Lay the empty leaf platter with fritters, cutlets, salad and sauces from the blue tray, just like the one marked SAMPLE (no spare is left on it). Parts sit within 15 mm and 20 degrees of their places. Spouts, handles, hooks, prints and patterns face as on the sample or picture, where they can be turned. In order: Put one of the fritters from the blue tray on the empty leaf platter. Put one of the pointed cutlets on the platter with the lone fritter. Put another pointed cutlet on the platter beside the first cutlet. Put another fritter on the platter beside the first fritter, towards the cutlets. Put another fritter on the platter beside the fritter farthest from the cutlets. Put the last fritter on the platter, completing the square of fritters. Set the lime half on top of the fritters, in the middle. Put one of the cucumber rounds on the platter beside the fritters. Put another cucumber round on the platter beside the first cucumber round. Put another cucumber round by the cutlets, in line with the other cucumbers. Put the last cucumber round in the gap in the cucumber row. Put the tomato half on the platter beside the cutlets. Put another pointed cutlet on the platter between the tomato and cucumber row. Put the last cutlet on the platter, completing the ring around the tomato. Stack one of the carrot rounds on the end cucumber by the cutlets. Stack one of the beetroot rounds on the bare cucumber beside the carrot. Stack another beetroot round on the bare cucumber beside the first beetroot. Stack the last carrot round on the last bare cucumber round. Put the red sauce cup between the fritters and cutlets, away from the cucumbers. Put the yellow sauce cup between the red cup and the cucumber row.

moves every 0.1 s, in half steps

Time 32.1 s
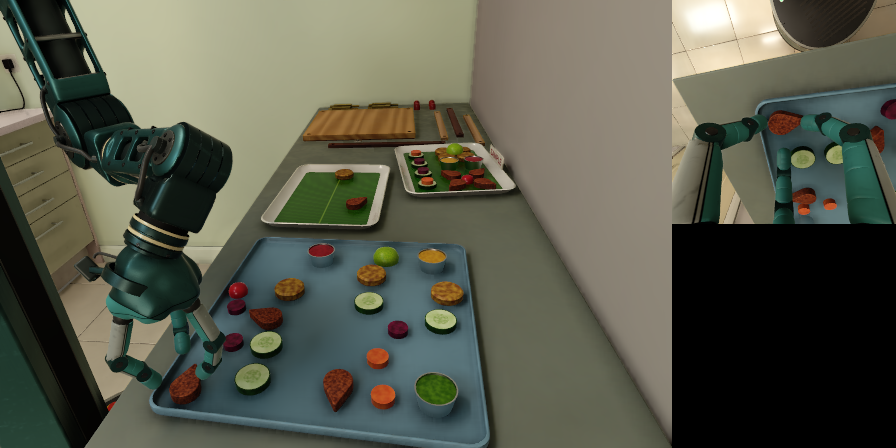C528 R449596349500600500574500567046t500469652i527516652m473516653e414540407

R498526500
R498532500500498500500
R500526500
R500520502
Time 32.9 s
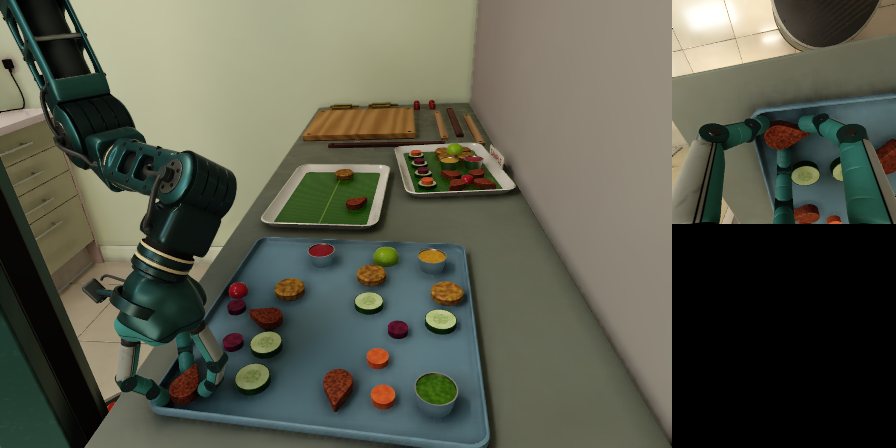C528 R449603350500600500573500568039t500472652i525514652m476514653e414540407

Rt500501500i499500500m502499499
Rt500503499i496498499m506497498
Rt500505498i494496497m508495496
R500490500
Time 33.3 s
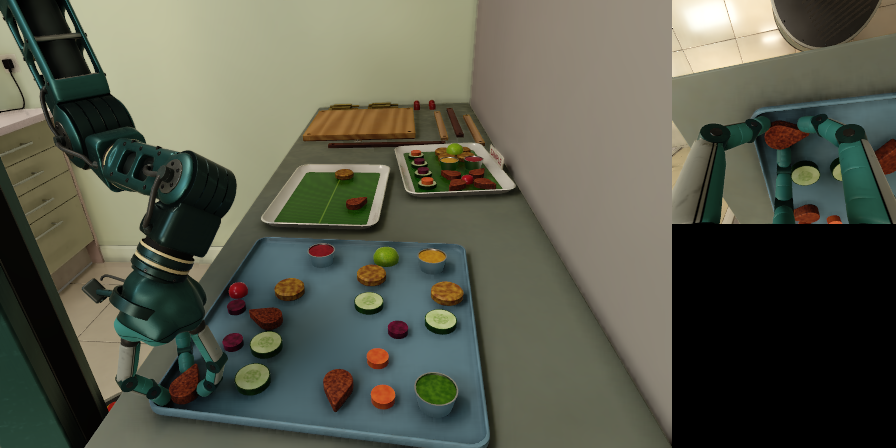C528 R449603350500600500573500568037t500473652i523513652m478513652e414540407

R500478502t500506498i493496498
R503460512500496500500i494497498
R510448529500492500500
R520454567500484502500
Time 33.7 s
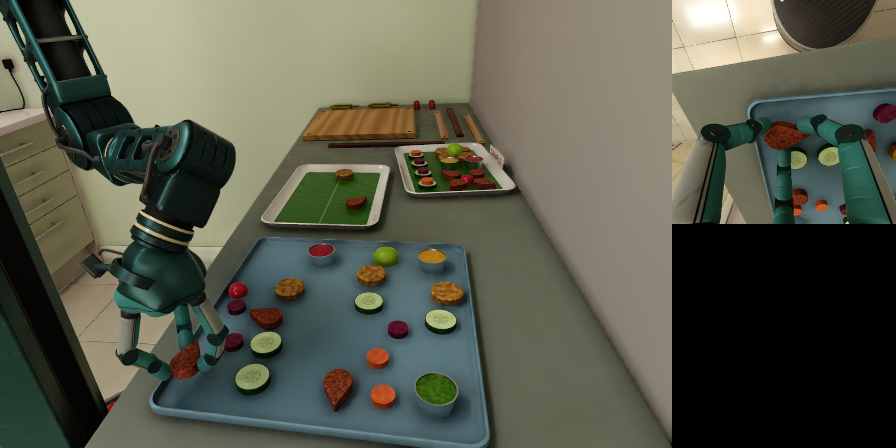C528 R451594354501600500571500570036t500474652i523513652m477513652e413541409

R531468600500476502500
R538486624500470500500
R541496630502468500500
R541500632502468500500
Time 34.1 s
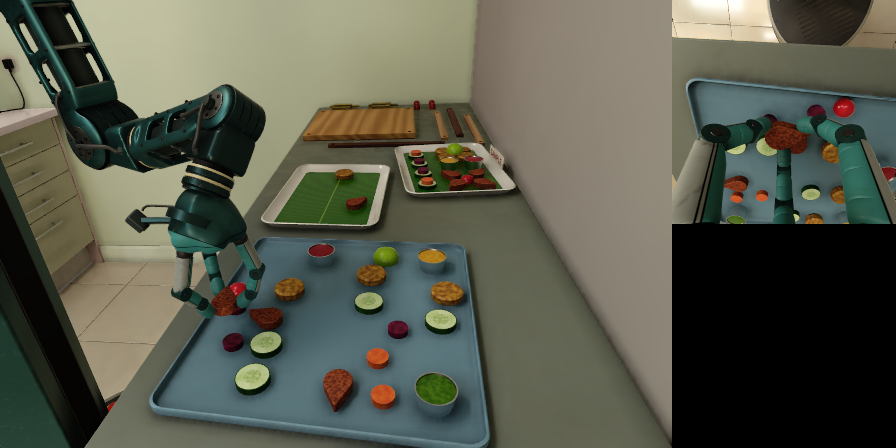C528 R458592379500600499554501584036t500474652i523513652m477513652e410545421

R541500628502468500500
R541502628502466500500
R541502630502466500500
R543502631502468500500
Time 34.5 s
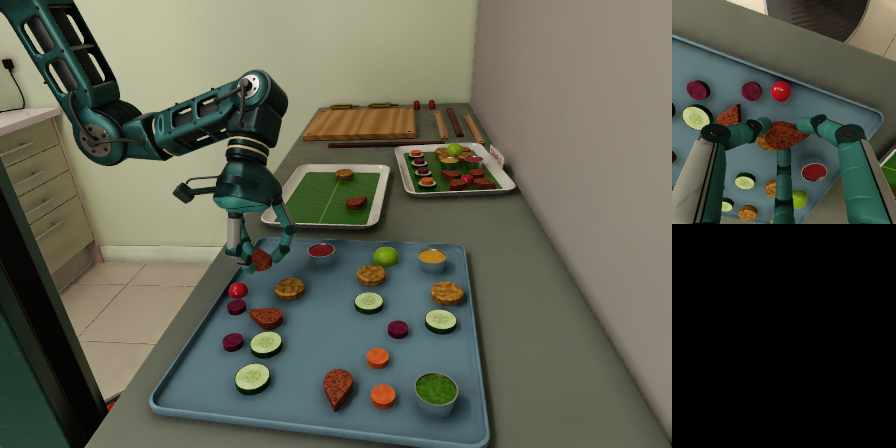C528 R466592405500600499533501594036t500474652i523513652m477513652e408546429

R543500631502468500500
R543500631502468500500
R541500630502470500500
R543500629502472498500
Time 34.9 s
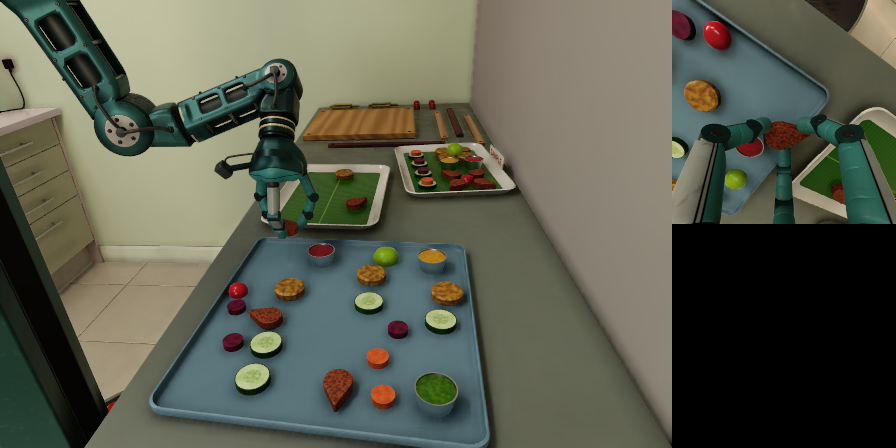C528 R475592432500600499512501599036t500474652i523513652m477513652e412545437

R543500631502476500500
R543500629502480500500
R543500629502484500500
R540504626
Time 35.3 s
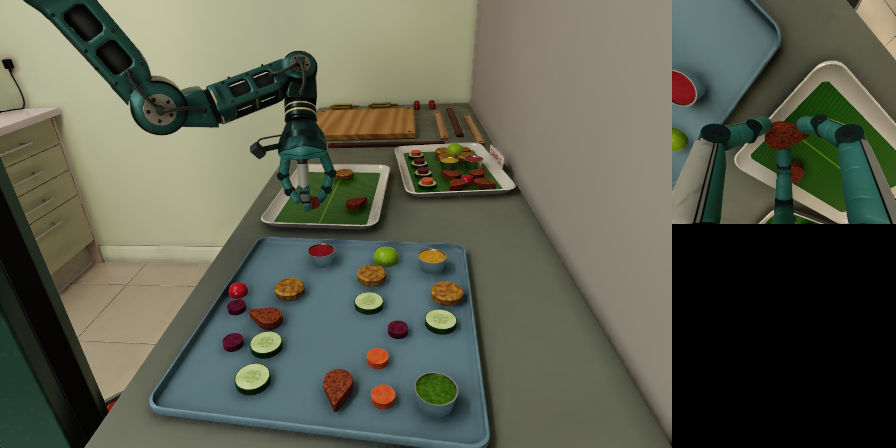C528 R483592459500600499498501600036t500474652i523513652m477513652e422540448

R538508620
R531516598502504500500
R523522573502506500500
R513524541502506500500
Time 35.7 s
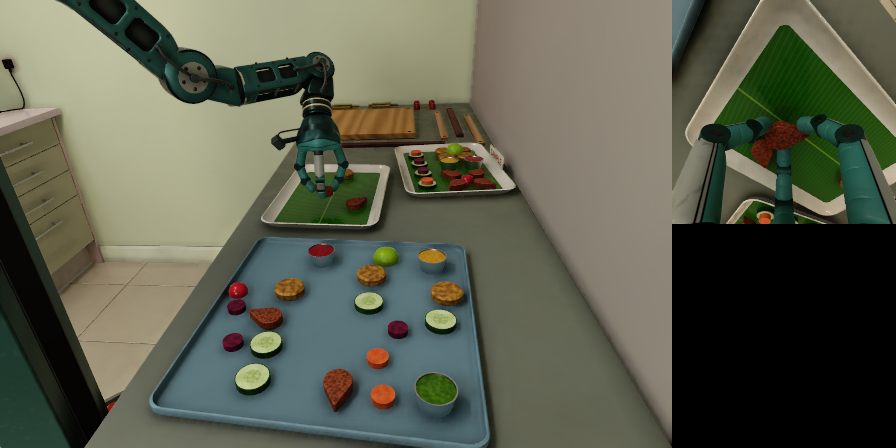C528 R489596477500600499501501600035t500474652i523513652m477513652e433530460

R505518518
R500510502
R500504500i495498499m507495498
Ri495498499m507495498
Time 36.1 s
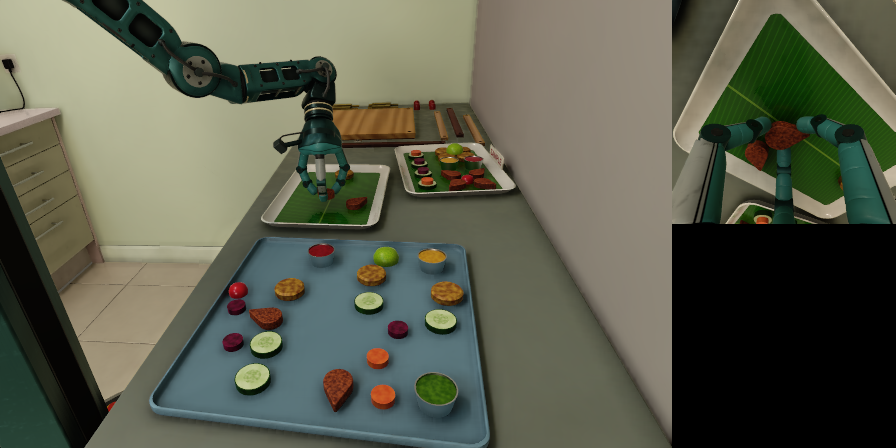C528 R489598479500600500502500600036t500474652i523513652m477513653e434528462

R500500500500502500500i495498498m508495497
Ri494498498m508494496
Ri495498498
Ri495499498m507495497
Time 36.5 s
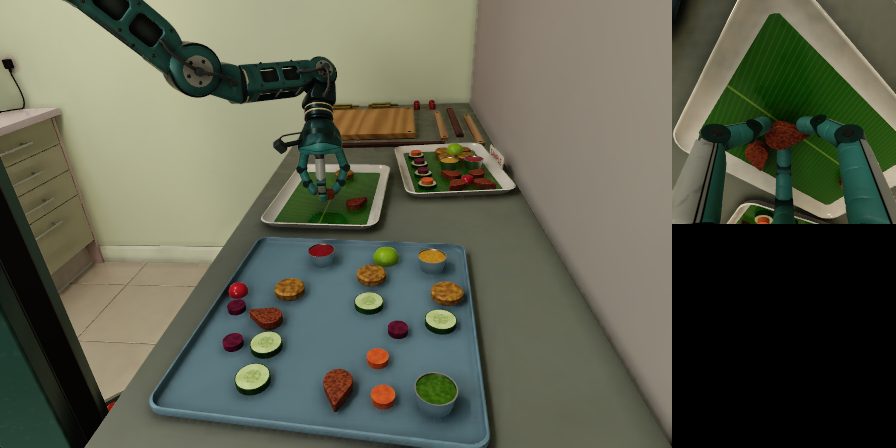C528 R489598479500600500503500600035t500474652i522513652m478513652e434528462

R500510500500496500500i495499498m507495497
R498520502500494498500i495499498m507495497
R498522502500494498500i495499499m507495498
R498520502i495499499m507495498
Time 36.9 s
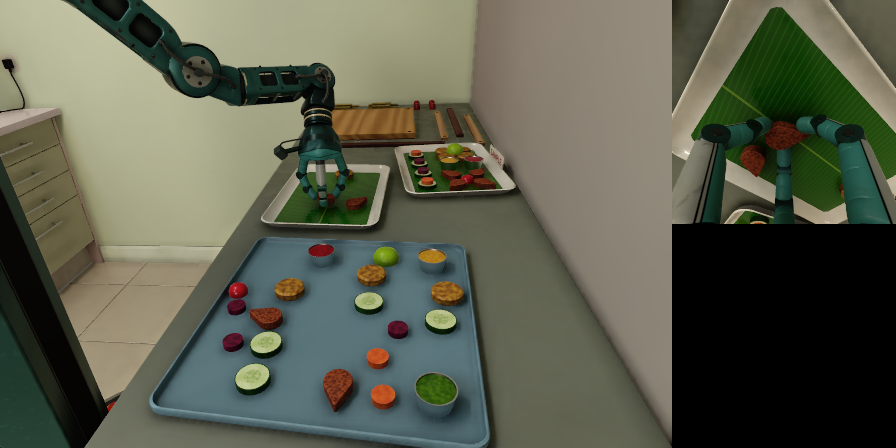C528 R489601479500600500499500600035t500474652i523513652m477513653e434528462

R500514502i495499499m508494497
R500510500t500503499i496499499m506496497
Rt500501499i499500499m502499499
Rt500499500i501500500m499500500
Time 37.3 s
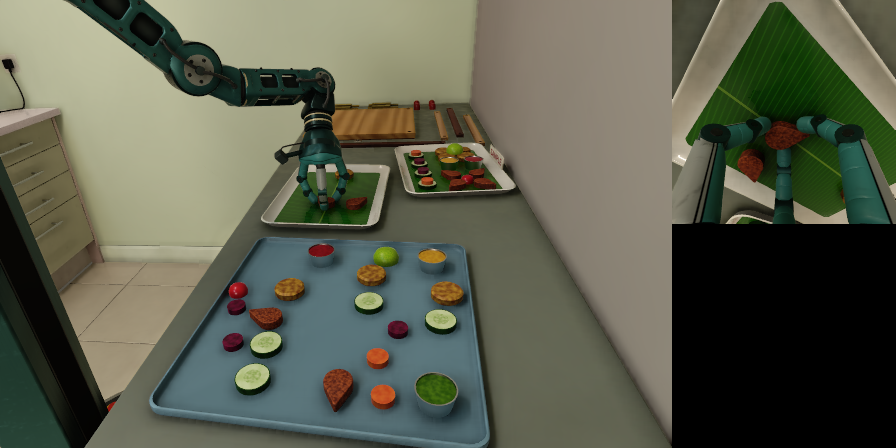C528 R489603479501600500499500600037t500473652i523513652m477513653e435527463

R500500500t500499500i501501500m499501500
Rt500498500i502501500m499501500
Rt500497500i502501500m498501500
Rt500498500i502501500
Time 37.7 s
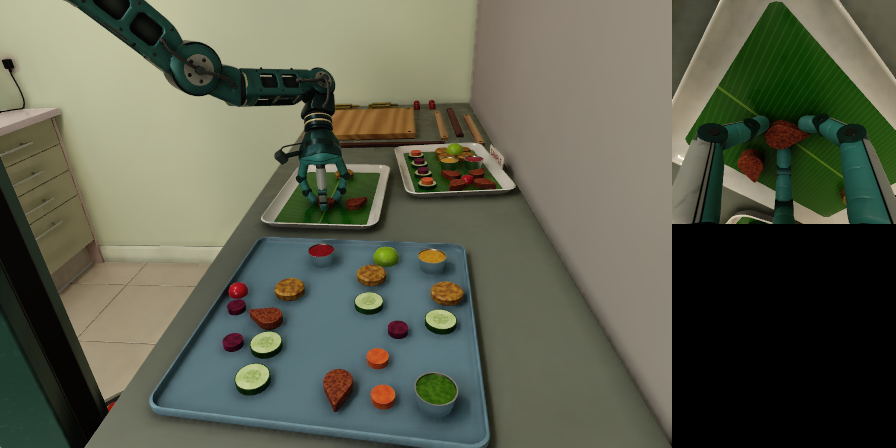C528 R489603479501600500499500600042t500470652i525515652m474515653e435527463

Rm498501500
Rt500499500
Ri501501500
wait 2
R500492500
R500480498
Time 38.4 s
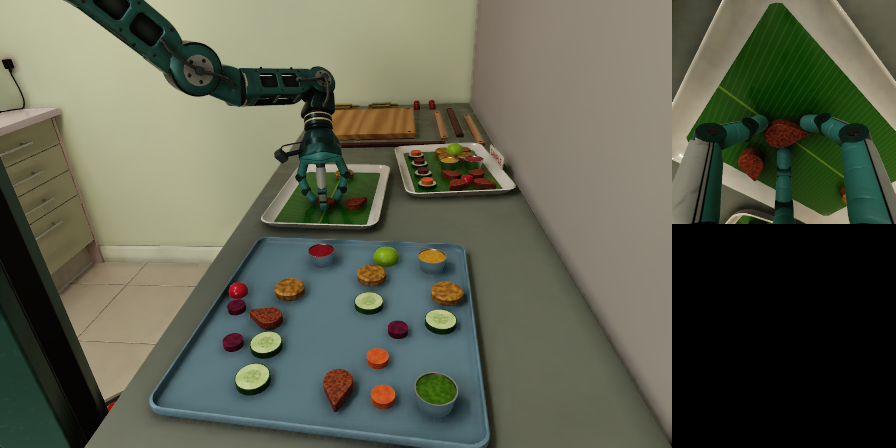C528 R489602479501600500499500600045t500469652i527515652m473515653e435527463

R499462490500496500500
R496452476500492502500t500497501i503502501m497502500
R490456445500482502500t500493501i506503501m494503500
R486468411500470500500t500494500
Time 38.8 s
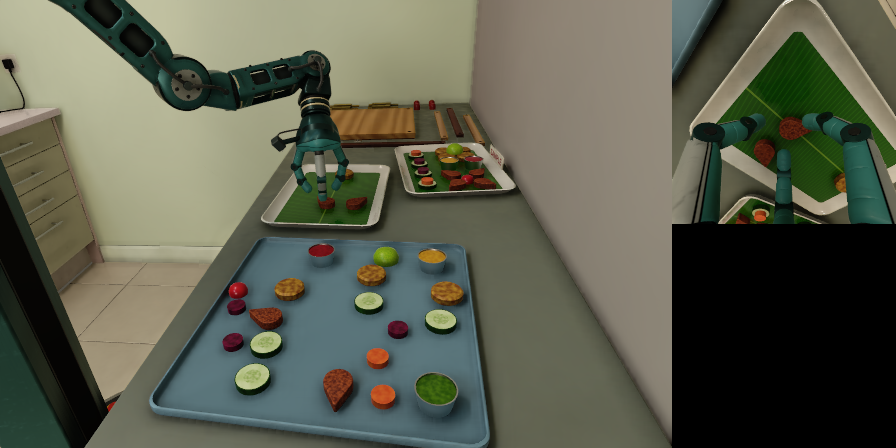C528 R488593471500600500490500600053t500465653i530517653m470518653e430532458

R482482387500462500500i503502500
R482492379500460500500
R482500379498460500500
R482502379498460500500
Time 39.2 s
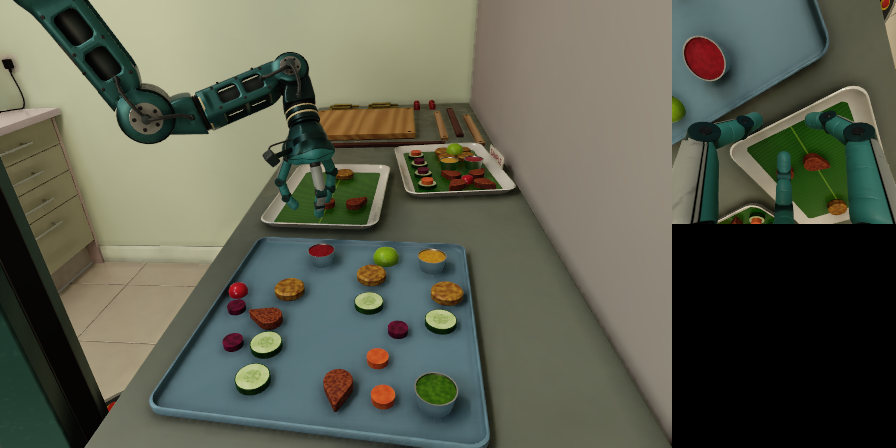C528 R484592447500600501463499593058t500463652i532519653m468519653e417542444

R482500379498460500500
R482500381500462498500
R480500381500462498500
R480502381498460500500
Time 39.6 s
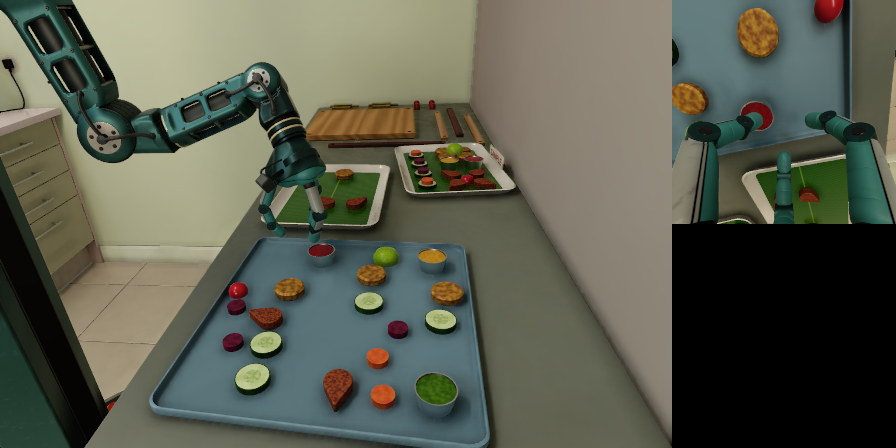C528 R481592422500600501439499579058t500463652i532519653m468519653e406546434

R482502383498460500500
R485506391498464500500
R486510409498470498500
R489514431498476498500
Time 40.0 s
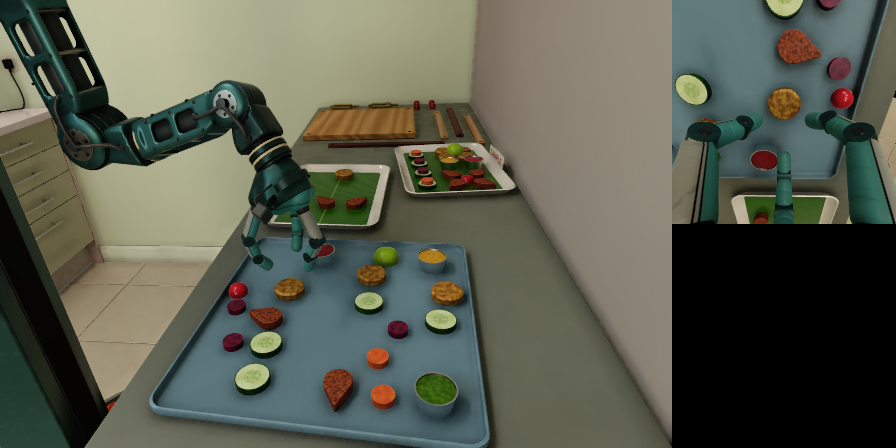C528 R478593401500600501422500562058t500463652i532519653m468519653e401547429

R493514456498486500500
R497514480498492500500
R500508494
R498504498500500500500
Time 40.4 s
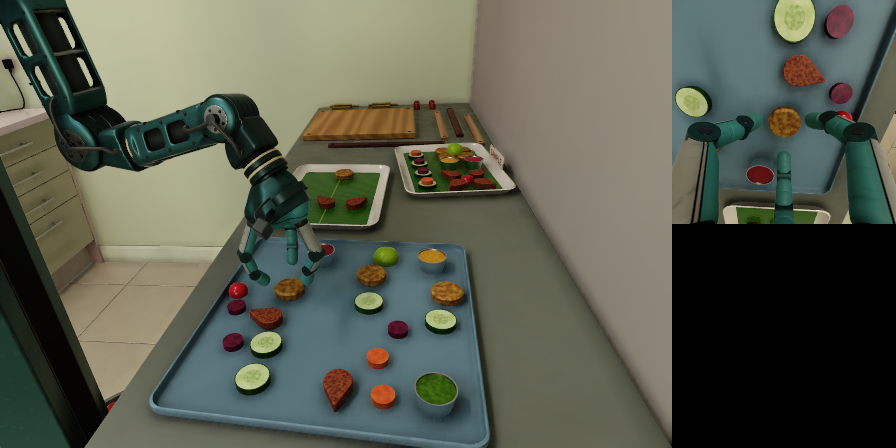C528 R477595397500600500418500558058t500463652i532519653m468519653e400547428

hold
hold
R500514502500498500500
R500528502500494500500
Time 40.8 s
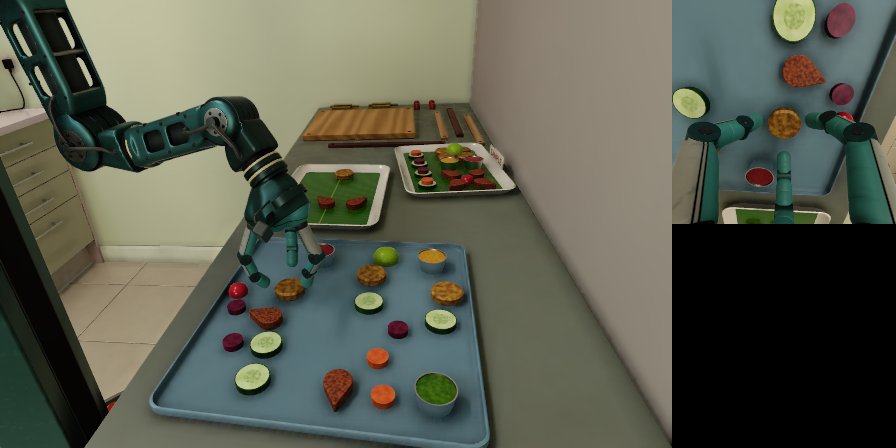C528 R477597397500600500418500557058t500463652i532519653m468519653e400547428

R500532500
R500528500500496500500
R500522500
R500516500t500502500i497498499m503498499
